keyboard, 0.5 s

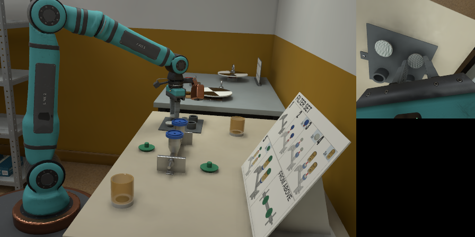R 1 454 1519, 0 100 0, -39 0 92, 40. Camera 1273, 1 30 95, 100 -4 0

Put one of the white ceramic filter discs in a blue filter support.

> d6 r52 s98 x5
